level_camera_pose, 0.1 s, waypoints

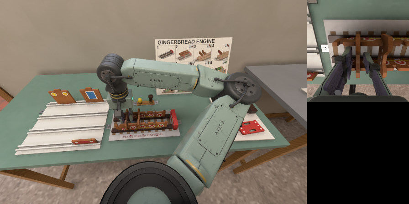R -119 438 302, 0 100 0, 100 0 8, 24. Base. Head -5 48. Camera 500, 0 74 67, 100 0 0
R470609325500600500600500508024 B500500500 E500500

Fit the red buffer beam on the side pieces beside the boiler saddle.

R470608325500600500600500507024 E502500
